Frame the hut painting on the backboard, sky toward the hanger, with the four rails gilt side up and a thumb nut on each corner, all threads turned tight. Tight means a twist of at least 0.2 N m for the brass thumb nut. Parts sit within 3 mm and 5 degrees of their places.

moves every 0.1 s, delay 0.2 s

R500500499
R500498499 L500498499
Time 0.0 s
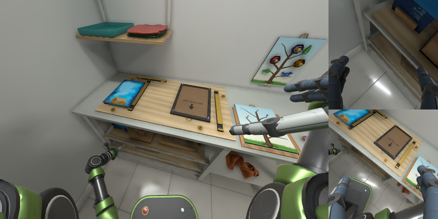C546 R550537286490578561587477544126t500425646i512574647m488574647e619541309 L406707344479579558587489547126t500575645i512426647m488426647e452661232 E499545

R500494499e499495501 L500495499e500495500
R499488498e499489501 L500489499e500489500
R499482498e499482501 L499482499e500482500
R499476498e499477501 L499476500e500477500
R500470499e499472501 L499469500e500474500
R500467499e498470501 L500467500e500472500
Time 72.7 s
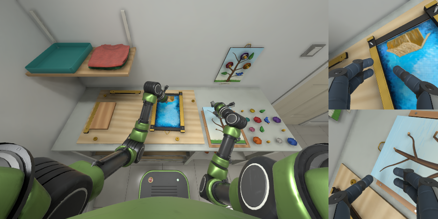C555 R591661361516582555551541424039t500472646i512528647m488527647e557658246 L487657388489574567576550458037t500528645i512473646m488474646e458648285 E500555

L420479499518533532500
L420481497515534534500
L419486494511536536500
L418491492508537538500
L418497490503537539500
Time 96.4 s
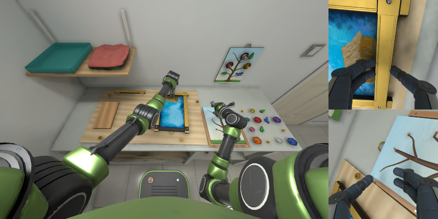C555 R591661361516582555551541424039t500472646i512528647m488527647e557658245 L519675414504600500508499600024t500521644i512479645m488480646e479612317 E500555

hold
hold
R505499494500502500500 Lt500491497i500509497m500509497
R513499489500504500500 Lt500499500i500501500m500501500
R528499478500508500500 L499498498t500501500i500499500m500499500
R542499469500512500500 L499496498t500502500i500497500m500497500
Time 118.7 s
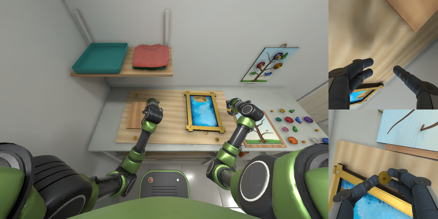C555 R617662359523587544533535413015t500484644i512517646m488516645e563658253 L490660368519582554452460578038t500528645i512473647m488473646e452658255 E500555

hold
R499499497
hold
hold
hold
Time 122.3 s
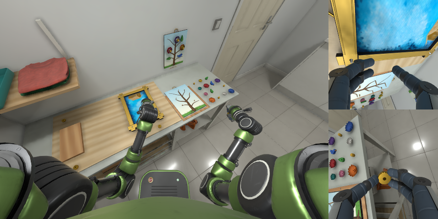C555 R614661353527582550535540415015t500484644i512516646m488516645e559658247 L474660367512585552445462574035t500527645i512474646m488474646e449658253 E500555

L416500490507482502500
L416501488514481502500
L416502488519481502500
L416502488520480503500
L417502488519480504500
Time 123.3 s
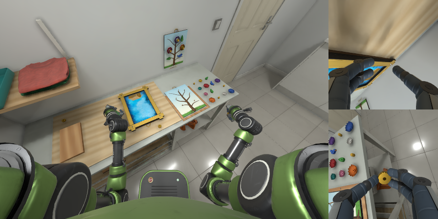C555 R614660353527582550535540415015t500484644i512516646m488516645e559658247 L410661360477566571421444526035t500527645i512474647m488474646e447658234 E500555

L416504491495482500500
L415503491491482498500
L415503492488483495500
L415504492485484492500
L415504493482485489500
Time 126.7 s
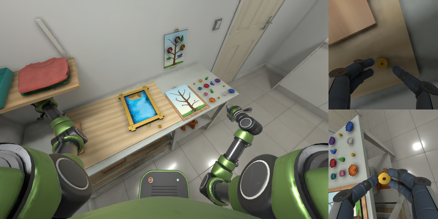C555 R614660353527582550535540415015t500483644i512516646m488515645e559658247 L313675351500600500400500498035t500527645i512474647m488474646e394625292 E500555

L501510499
L501506499
hold
hold
Lt500492500i500508500m500508500
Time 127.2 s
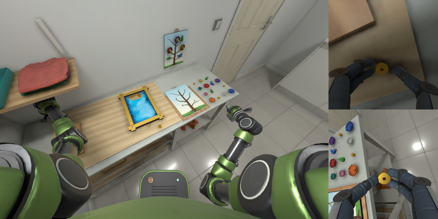C555 R614660353527582550535540415015t500483644i512516646m488515645e559658247 L313679351500600500400500498035t500527645i512474646m488474646e394626292 E500555

Lt500489500i500512500m500511500
Lt500497499i500503499m500503499
Lt500488496i500510497m500510497
Lt500480491i500515494m500516494
Lt500479491i500517494m500517494
Li500517494m500517494
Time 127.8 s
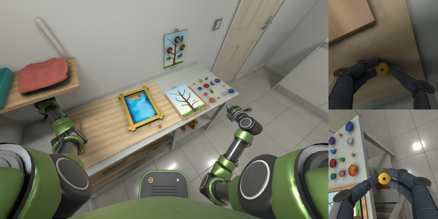C555 R614660353527582550535540415015t500483644i512516646m488515645e559658247 L313679350500600500400500498017t500517644i512483645m488482645e394626292 E500555

hold
hold
R492499499499497500500 L501491499
R481499500497494500500 L503483501501500501500
R462497501494487499500 L514475507507499508500
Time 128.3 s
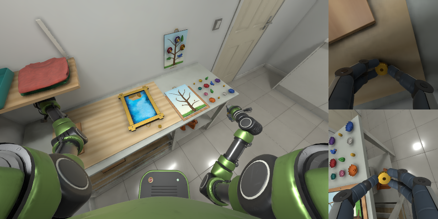C555 R614660353527582550535540415015t500483644i512516646m488515645e559658247 L313679350500600500400500498015t500516643i512484645m488483645e394626292 E500555

R445497502492481499500 L529473515515498516500
R432496501495476496500 L548477523525497524500
R425497501501473493500 L562481529533496528500
R421498500511471489500 L570485533537496527500
R419499499520470488500 L573486535539497523500
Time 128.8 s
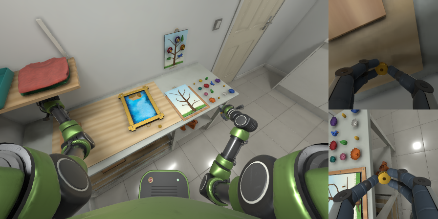C555 R597659353519585549553533422015t500483644i512516646m488515645e558658245 L321672356483597515401484495015t500516643i512484646m488483646e409640285 E500555

R419499499522470488500 L573488537537498517500
R419500499521470489500 L573489539533499511500
R419500501514471490500 L572490540527500503500
R419501502507471491500 L571492541520501497500
R419501503499471492500 L570493541512502490500
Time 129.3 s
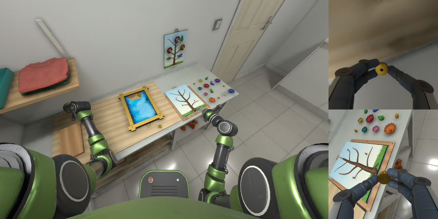C555 R565659355508569572583535457015t500483644i512516646m488515645e553657229 L348667371459572555409465477015t500516643i512484646m488483646e431653272 E500555

R419502503491471491500 L570493542503502485500
R418502504483471489500 L569493542494502480500
R418503505476471487500 L569494543485501477500
R417503506469471485500 L569495544475500475500
R419503506465472483500 L568495544468499475500
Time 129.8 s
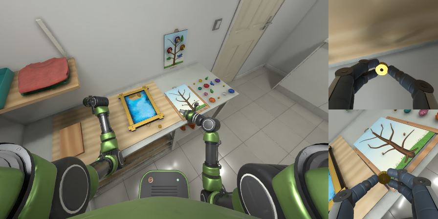C555 R533660356490574566597522489015t500483644i512516646m488515645e557658242 L374664388470572563405482476015t500516643i512484646m488483646e434650281 E500555

R426502506465475482500 L563495541465498477500
R435501505466478482500 L556495535464498481500
R443500503469482484500 L548495530466498484500
R453499502474485486500 L540495523471498488500
R463499501479488489500 L531495517477498491500
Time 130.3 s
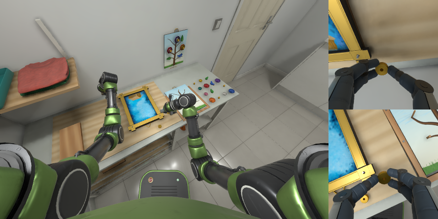C556 R504663357494597524598502518015t500483644i512516646m488515645e545651277 L399665403495596526403501476015t500516643i512484646m488483646e435627312 E500555

R477499500487492493500 L521496509485499495500t500483493
hold
hold
hold
R500499499
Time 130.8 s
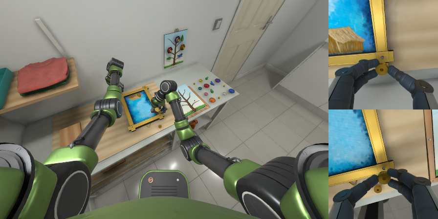C556 R493663357504600502595495531015t500483644i512516646m488515645e537644289 L409664408504600501404504474015t500516644i512484646m488483645e436608326 E500555

R500499500500500500500
hold
hold
hold
hold
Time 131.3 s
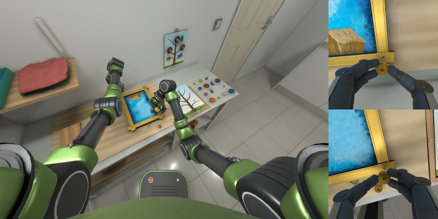C556 R492663357504600502595495532015t500483644i512516646m488515645e537644290 L409664408504600501404504474015t500516644i512484646m488483645e435608326 E500555

R502500498 L501498497
R503500498
hold
hold
hold
R501500499 L501500497
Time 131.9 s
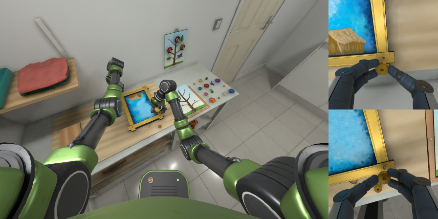C556 R493663357504600502595495532015t500483644i512516646m488515645e537644289 L409663408504600501404504474015t500516644i512484646m488483645e436608326 E500555

R503505500 L502505495
R504510502m500486495 L503510493
R504514502 L503514493
R503515501 L502514495
R502514500 L501512497
R502511499500499500500 L501510498
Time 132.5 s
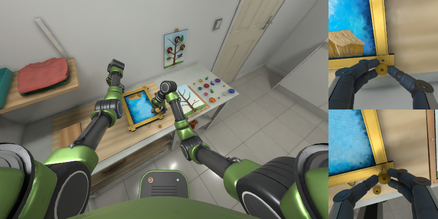C556 R494667358504600502595495532015t500483644i512516646m488515646e538644289 L410667407504600501404504474015t500516644i512484646m488483645e436611324 E500555

R501508499 L501508498
R501506499 L501506499
R501505499 L501505498
R501505499 L501504499
R501504499 L501503498
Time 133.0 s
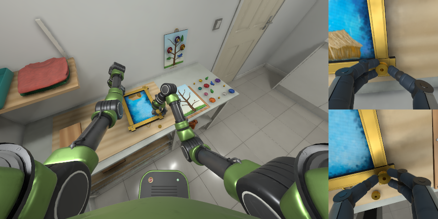C556 R494671358505600501595495532015t500483644i512516646m488515646e539645288 L410671407504600501404504474015t500516644i512484646m488483645e436611324 E500555

R501504499 L501504498
hold
hold
hold
R500502499 L500501499
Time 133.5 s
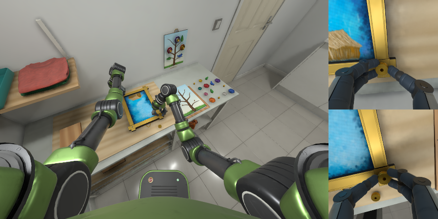C555 R494671358504600502595495532015t500483644i512516646m488515646e539645288 L410672407504600501404504474015t500516644i512484645m488484645e436611325 E500555

R500500499 L500500499
R501500498
R502500498 L499500499
hold
R502500500 L499500498
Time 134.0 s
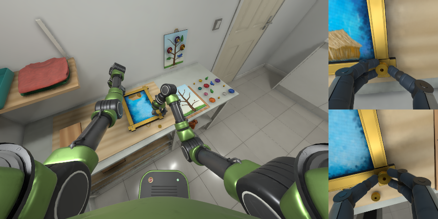C555 R494671358504600502595495532015t500483644i512516646m488515646e539645288 L410671407504600501404504474015t500516644i512484645m488484645e436610325 E500555

L500500497
R501500501 L501499496
R500501500 L502498496
R499501500 Li500516493m500517493
R499501499 L503499498
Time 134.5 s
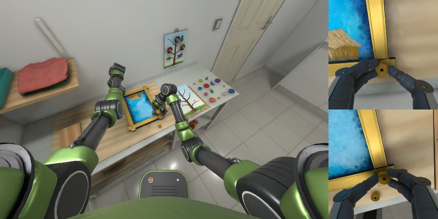C556 R494671358504600501594495532015t500483644i512516646m488515646e539645288 L409672407504600501404504474015t500516644i512484645m488483646e436611324 E500555

R499501498
R499501497 L503499499
L503499500
R501500497 L502499500
R502499497 L501499500
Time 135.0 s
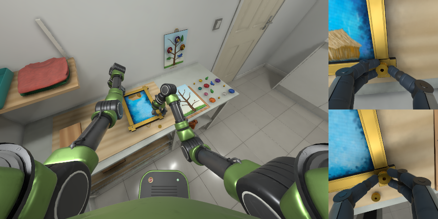C556 R493672358505600501595495532015t500483644i512516646m488515646e539645287 L410672407504600501404504474015t500516644i512485645m488484645e436611324 E500555

R503499497
R503499498 L500498499
R502500499 L500498498
R501500500 L500499497
R501501500 L501500497
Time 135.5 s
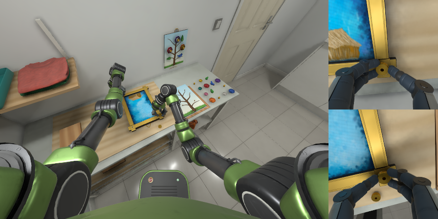C556 R494672357504600502594495532015t500483644i512516646m488515646e539645287 L410672407504600501404504474015t500516644i512485645m488484645e436610325 E500555

R501502500
Rt500518492i500482492m500488495
hold
L501500498
hold
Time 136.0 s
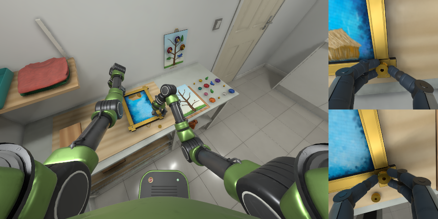C556 R494672358504600501594495532015t500483644i512516645m488515646e539645287 L410672407504600501404504474015t500516644i512485645m488484645e436611325 E500555

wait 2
R501500500500523500500t500516494i500484493m500489496 L501500499500524500500t500484494i500514495m500516494
R501499500500545501500t500514495i500486494m500491497 L501500499500548500500t500485494i500513495m500515494
R501499500500563501500t500512496i500487495m500492497 L501499499500569501500t500486495i500512496m500514495
R501499500501571501500i500488495m500493497 L501499499500578501500t500487495m500513495
R501500500501573501500t500511496i500489495 L501499499501581501500i500511496
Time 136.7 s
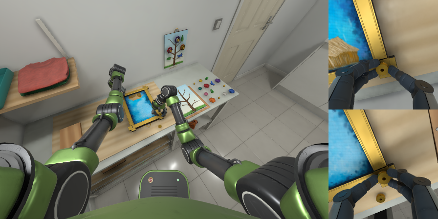C555 R494672358505600500600495499016t500482645i512515645m488515646e540647284 L410672407505600499401505510015t500517644i512485645m488484645e436619320 E500555

R501499500501570501500t500508497i500492497m500495498 L501499499501578501500t500490497i500508497m500509497
R501498501501553501500t500503499i500497499m500498499 L500498500502559501500t500496499i500502499m500503499
R500496501501528501500t500499500i500501500m500501500 L501496500502532501500t500501500i500499500m500499500
R500495500501490500500t500498500i500502500m500502500 L500495499501492501500t500502500i500498500m500498500
R500495499501457500500t500497500i500503500m500502500 L500494499501458500500t500503500i500497500m500497500
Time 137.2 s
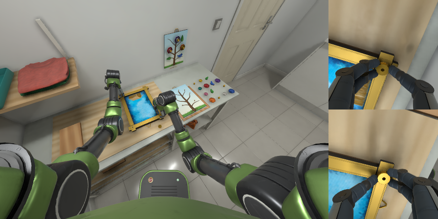C555 R494672358502600496568496427018t500481645i512517646m488517646e540651277 L410672407502600496445505584018t500519645i512484646m488483646e434629311 E500555

R500495498501434500500t500496500i500503500m500503500 L500495499500435500500t500503500i500496500m500496500
R500497498500423500500t500494500i500506500m500508500 L500497499501423501500t500506500i500493500m500493500
R500499499500419501500i500506500 L500499499500419502500i500493501m500494501
R500501499500422501500i500505501 L499499498500422502500t500504501
R500500499500442502500t500498501 L499499498500442502500
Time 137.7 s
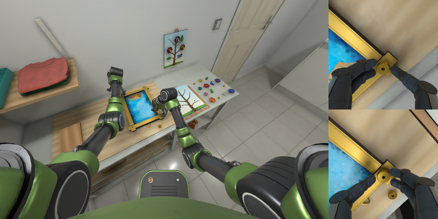C556 R494671358506600500600494493031t500475645i512523646m488524646e540648283 L410671407505600498403505524031t500525645i512477646m488476646e436621318 E500555

R499499499500466502500m500501501 L499498497500466502500m500499500
R500499499 Lm500499500
hold
hold
hold
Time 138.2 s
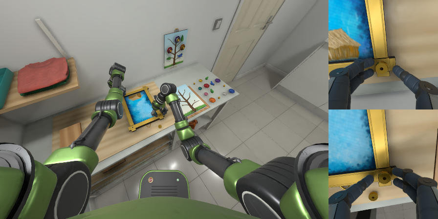C556 R494671358503600502590496543036t500473646i512526647m488526647e538644289 L410671407504600501403504474035t500527646i512475647m488474647e436611325 E500555

R501499499t500505500i500495500m500495500 L502499499t500495500i500504500m500504500
R502499498500501500500t500506500m500494500 L502499500500501500500i500505500m500505500
R502499498500502500500t500506500i500494500m500494500 L502499499500502500500t500494500i500505500m500505500
R501500498500506500500t500506500i500494500m500494500 L501498499500506500500t500494500i500505500m500505500
R501500499500525500500t500503499i500498499m500497499 L501498499501525500500i500505500m500505500
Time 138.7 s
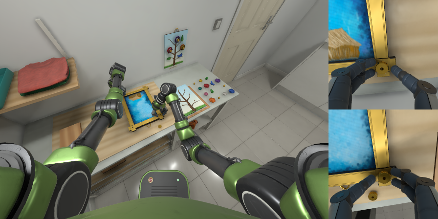C556 R494671358503600502590496542026t500478646i512521647m488521647e538645289 L410672407504600500403503474026t500522646i512479647m488478647e436610325 E500555

R500500500500546500500t500510497i500493498m500492498 L501499500501546500500t500495498i500504499m500504499
R501500500500565500500t500503499i500498499m500498499 L501500499500565500500t500490496i500508498m500508498
R501499501500575500500t500505498i500496499m500496499 L501499499500575500500t500492497i500506498m500505498
R501499501501579500500t500509497i500494498m500494498 L501498499501579501500t500492497
R501499501501577501500t500508498i500495499m500495499 L501498500501577501500t500494498i500504499m500503499
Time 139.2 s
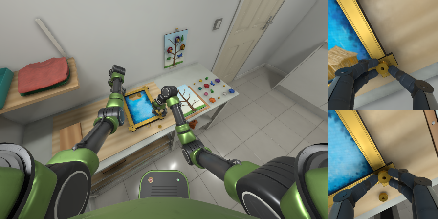C556 R494672358505600499599495486018t500482645i512517646m488517646e540648282 L410672407505600498405505531017t500518645i512483646m488484646e437622317 E500555

R500498501502558501500t500502500i500499500m500499500 L500498500502558501500t500498500i500501500m500501500
R500498500502531501500t500498500i500501500m500501500 L500498500502531501500t500501500i500499500m500499500
R500498499501491501500t500497500i500502500m500503500 L500497499501492500500t500502500i500498500m500498500
R500497498500457500500t500496500i500503500m500504500 L500496499500458500500t500504500i500497500m500497500
R500497498500434500500t500495500i500504500m500505500 L500497498500434500500t500505500i500496500m500496500
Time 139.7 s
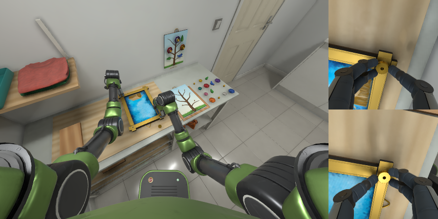C555 R494671358503600497569496428021t500480645i512519646m488518647e540651277 L410671408502600497444504583020t500519645i512481647m488482646e434629311 E500555

R500498498500423501500t500503500i500497500m500497500 L500497498500423501500t500497500i500503500m500502500
R500499498500419501500t500507498i500495499m500495499 L500499498500419502500t500492498i500507498m500506499
R500500498500422502500t500503500i500497500m500497500 L499499498500422502500t500498500i500504500m500502500
R500500498500443502500t500503499i500497499m500497499 L499499498500443502500t500497499i500503499m500502499
R500500499500472502500t500509497i500492498m500493498 L500498498500472502500t500489496i500508497m500507497
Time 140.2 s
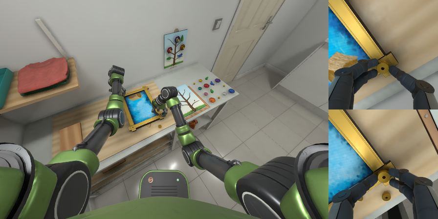C556 R494671358505600501599495515020t500481645i512519646m488518646e539646285 L410671407505600499400505503019t500519645i512483646m488483646e436617321 E500555

R500500500500510501500t500515494i500488496m500488496 L500499499501510501500t500483493i500513495m500512496
R500500500500542500500t500512495m500489496 L501499499501542500500t500488495i500511496m500508497
R500499501500564500500 L501499499500564500500t500489496m500507498
R500499501500575500500t500506498i500493498m500494498 L501498499500575501500t500490497i500510497
R501499501501580501500 L501498499501580501500t500489496i500511497
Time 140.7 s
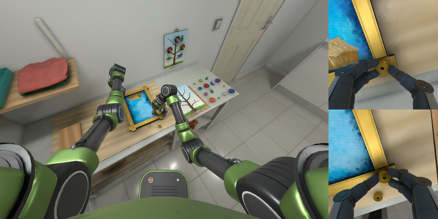C556 R494671358505600500600495507016t500484644i512517646m488516646e540647284 L410672407505600499401505511016t500517644i512483646m488485645e437619319 E500555

R501499501501577501500t500505499i500495499m500496499 L500498499501578501500t500491497i500508498m500505499
R501499501502558501500t500502500i500498500m500498500 L500498500502558501500t500497499i500502499m500502500
R500499500502531501500t500500499i500501500m500501500 L499498500502531501500t500501500i500499500m500499500
R500498499501492501500t500499500i500502500m500502500 L499498499502492501500t500502500i500498500m500498500
R500498498500458500500t500497499i500503499m500503499 L499497499501458500500t500503500i500497500m500497500
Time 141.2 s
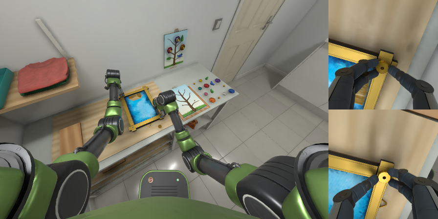C555 R494671359503600497568496427018t500482645i512518647m488517646e540651277 L411671407502600496445504584018t500518645i512482647m488484646e434629311 E500555

R500497498500434500500t500497500i500504500m500504500 L499497498500435500500t500504500i500497500m500497500
R500498498500423500500t500497500i500503500m500503500 L500497499500423500500i500497499m500497499
R500499498500419501500m500502500 L500498499500419501500m500497500
R500500498500422502500t500498500i500502500m500502500 L500499499500422502500t500502500i500498500m500497500
R500500498500441502500t500497501 L499499498500442503500t500502501m500497501
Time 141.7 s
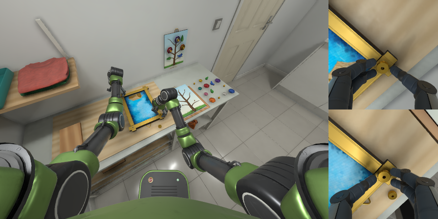C556 R494671358506600500600494493026t500478644i512522646m488521646e540648283 L410671407505600498403506524026t500523645i512478646m488480646e436621318 E500555

Rm500502501 L499498497500466502500
R500499499
Lm500499500
hold
Rt500499500 L501499499i500499500
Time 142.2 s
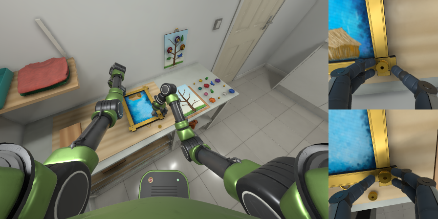C556 R494671357504600502590496543031t500476645i512524646m488524647e538645288 L410671407504600501404504474030t500525646i512477646m488477646e436611325 E500555

hold
hold
hold
R501499499t500504500i500496500m500495500 L502498497t500496500i500504500m500504500
R502499500500501500500m500494500 L502498496500501500500t500495500
R502499500500502500500t500504500i500495500m500494500 L502499496500502500500t500495500i500504500m500504500
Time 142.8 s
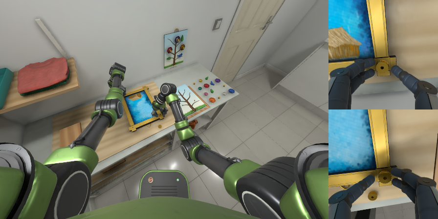C556 R494671358504600502590496543032t500475645i512523646m488524647e538645289 L410671407504600501404504474031t500524646i512476646m488477646e436610325 E500555

R502499500500506500500t500504500i500495500m500496500 L501499497500506500500t500496500i500504500m500504500
R501500500500524500500t500502500i500498500m500497499 L501499499500524500500t500498499i500501500m500501500
R501500500500546500500t500508497i500495498m500493497 L501499499500546500500t500492497i500505498m500505498
R501500500500565500500t500508497i500495498m500493497 L501499500500565500500t500487495i500508497m500508497
R500499500500575500500t500504499i500498499m500496499 L501499499501575500500t500487495i500509497m500509497
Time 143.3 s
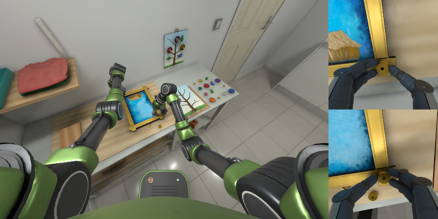C556 R494672358504600501597496524019t500481645i512517646m488517646e539646286 L410672406504600500400504493020t500519645i512482646m488482646e437616321 E500555

R500499500501579501500t500505498i500497499m500494498 L501498499501580501500t500487495
R500498500501577501500m500495498 L501498499502577501500t500490496i500506498m500506498
R500498500502558501500t500502499i500499499m500498499 L501498500502558501500t500497499i500502500m500502500
R500498500502531501500t500499500i500501500m500501500 L500498500502531501500t500501500i500499500m500499500
R500497499501491501500t500497500i500502500m500502500 L500497499501492500500t500502500i500497500m500498500
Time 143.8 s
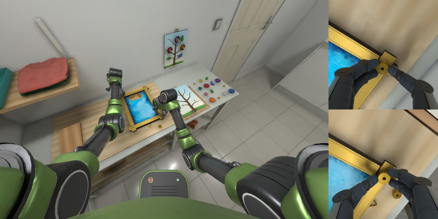C556 R495672358504600496579495439018t500482644i512517646m488517646e540650277 L410672407503600496433505574017t500517645i512483645m488483645e435629311 E500555

R500497499500458500500t500496500i500503500m500502500 L500497498501458500500t500503500i500497500m500496500
R500497498500434500500t500496500i500503500m500503500 L500497498500435500500t500503500i500497500
R500498498500423500500t500502501i500497501m500497500 L500497499500423501500t500501501i500502501m500503501
R500499498500419501500t500502501i500497501 L500498499500419501500t500496499i500502500m500503500
R500501498500422502500t500503501 L500499498500422502500t500487495i500509497m500509497
